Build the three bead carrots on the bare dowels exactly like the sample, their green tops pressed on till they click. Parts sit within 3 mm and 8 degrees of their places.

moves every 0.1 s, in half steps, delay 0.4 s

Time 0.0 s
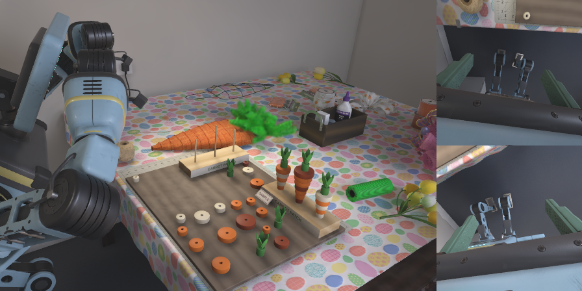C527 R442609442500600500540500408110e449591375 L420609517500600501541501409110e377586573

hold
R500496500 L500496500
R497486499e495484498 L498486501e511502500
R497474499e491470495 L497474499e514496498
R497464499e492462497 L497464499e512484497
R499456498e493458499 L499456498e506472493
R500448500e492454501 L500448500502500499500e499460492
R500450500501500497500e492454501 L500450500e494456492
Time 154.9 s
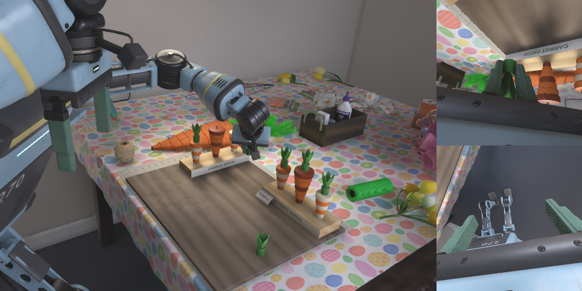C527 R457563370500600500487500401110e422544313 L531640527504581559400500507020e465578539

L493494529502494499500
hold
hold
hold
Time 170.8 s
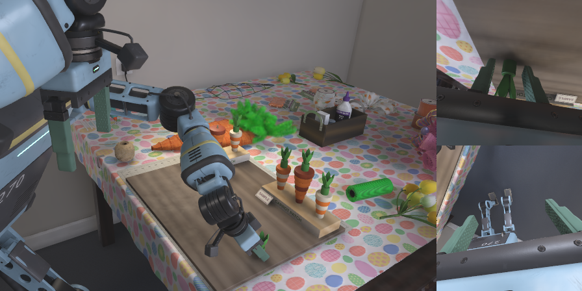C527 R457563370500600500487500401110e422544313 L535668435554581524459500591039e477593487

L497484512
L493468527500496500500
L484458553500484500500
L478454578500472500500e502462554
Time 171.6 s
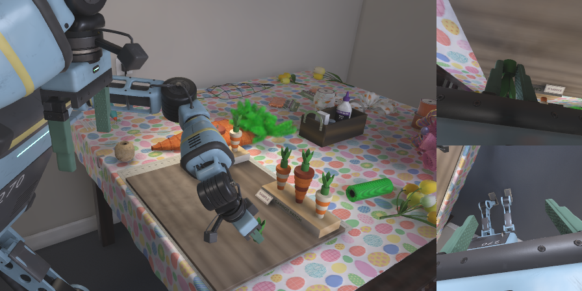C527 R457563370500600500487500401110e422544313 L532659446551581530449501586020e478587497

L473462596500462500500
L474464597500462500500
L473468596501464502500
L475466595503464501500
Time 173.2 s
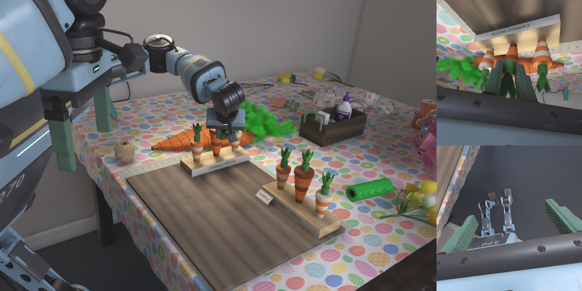C527 R457563370500600500487500401110e422544313 L510629530496581558400500494020e456571550

hold
hold
L500500511
L498500525
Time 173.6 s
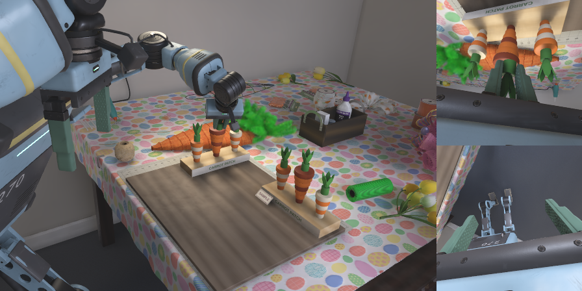C527 R457563370500600500487500401110e422544313 L508628537492581558401500487020e452570553

L496502539
L495504546
L496506544
L498508534
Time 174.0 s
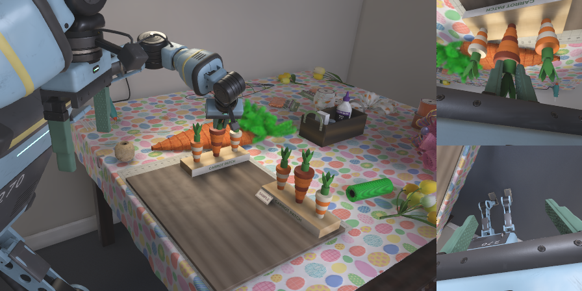C527 R457563370500600500487500401110e422544313 L508627540492581558401500487020e451571555

L500510520
L501512506
L500514500
L500516500
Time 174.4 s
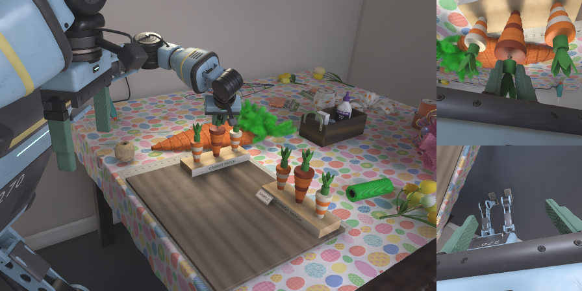C527 R457563370500600500487500401110e422544313 L507629549492581558401500487020e447573559

L501516502
L499518503
L500524504
L501530506
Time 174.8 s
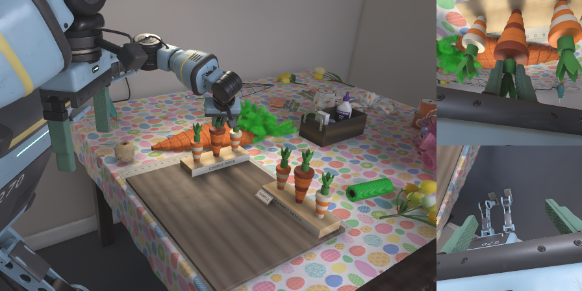C527 R457563370500600500487500401110e422544313 L507632550492581559401500487020e447574559

L501530506
hold
L501522506
L500514504e496494502
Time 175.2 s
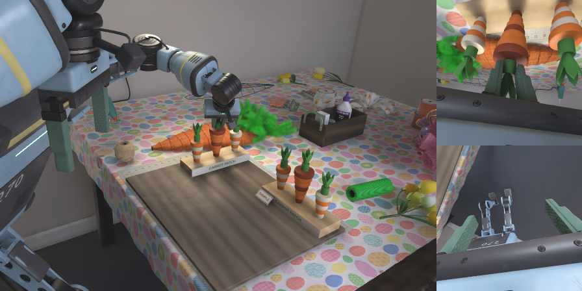C527 R456563370500600500487500401110e422544313 L507632550493580560401501487021e447574559

Le498496501
L502512504
hold
hold
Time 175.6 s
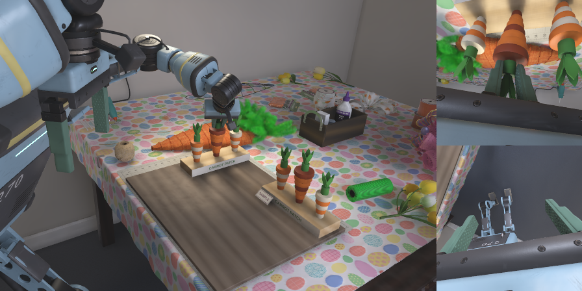C527 R457563370500600500487500401110e422544313 L507632550493580560401500487020e447574559

L501504502496500502509
L501496502
L501492502498500501509
L503490501500500500509
L502490499
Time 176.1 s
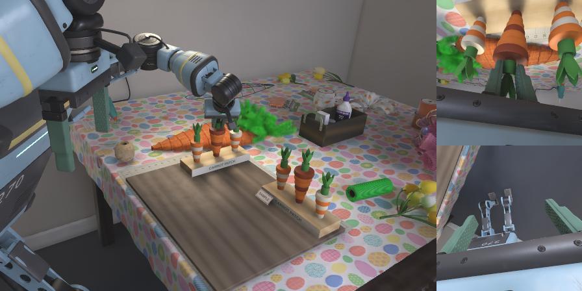C527 R457563370500600500487500401110e422544313 L507632550493580559401500487020e447573559

L501492497502500499509
hold
L499496498500500500509
hold
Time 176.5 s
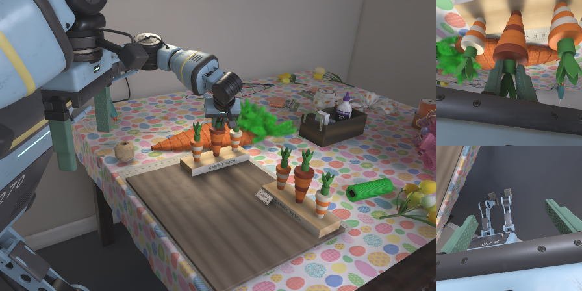C527 R457563371500600500487500401110e422544313 L507631550492581558401499487022e447573559

hold
hold
L502498499502500499522
L502494499
